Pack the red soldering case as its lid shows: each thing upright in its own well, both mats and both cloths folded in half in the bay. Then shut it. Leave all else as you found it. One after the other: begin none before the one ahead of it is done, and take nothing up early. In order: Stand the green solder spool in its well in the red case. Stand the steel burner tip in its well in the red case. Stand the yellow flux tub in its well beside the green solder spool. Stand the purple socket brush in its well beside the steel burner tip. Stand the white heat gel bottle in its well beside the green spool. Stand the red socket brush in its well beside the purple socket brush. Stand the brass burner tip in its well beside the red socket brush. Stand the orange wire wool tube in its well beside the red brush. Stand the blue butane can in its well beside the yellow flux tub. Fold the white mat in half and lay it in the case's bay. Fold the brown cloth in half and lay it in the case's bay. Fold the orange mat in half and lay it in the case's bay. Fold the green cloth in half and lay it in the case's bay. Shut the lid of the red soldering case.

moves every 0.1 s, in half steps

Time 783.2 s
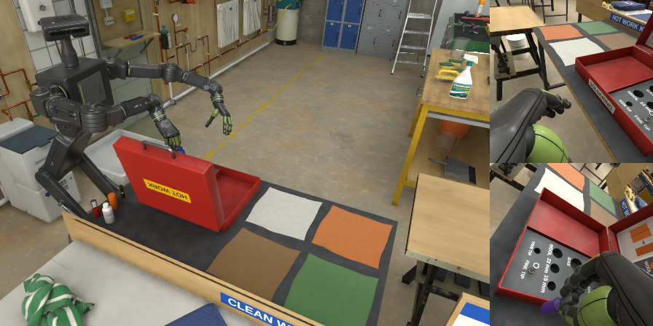C534 R420712590501600498575498434007t515536624i524557625m506559626r490543556l478542551e356653545 L463714640464579450418499557096t515512623i521394624m504394625r487393622l472396602e396669717

R540498458499492498500
R536500463498494499500
R530508467498494499500t499510497i499496499m500494497
R522518475499496498500
R509526487499498498500
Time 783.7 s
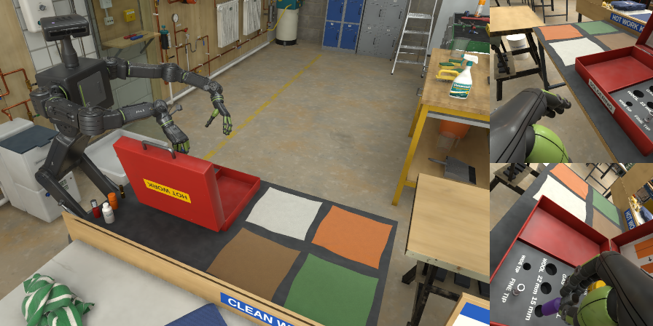C534 R430714581501600497579497439008t515536624i524557625m506559626r490543556l478542551e355655543 L463714640464579450418499557096t515512623i521394624m504394625r487393622l472396602e396669717

R501528496
R498524499
R498520499
R498514499
R498508499
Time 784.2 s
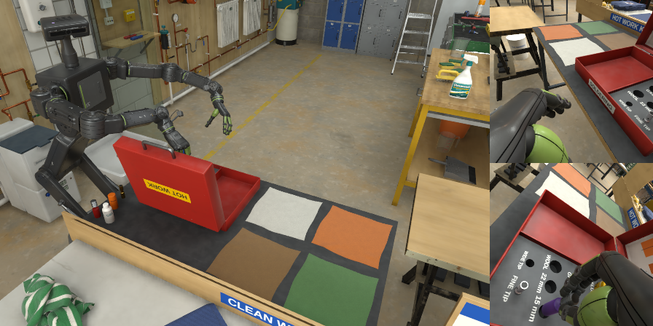C534 R430721581502600497579497439008t515535624i524557625m506559625r490543556l478542551e355659543 L463714640464579450418499557096t515512623i521394624m504394625r487393622l472396602e396669718

hold
hold
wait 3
R496500499
R496502499
hold
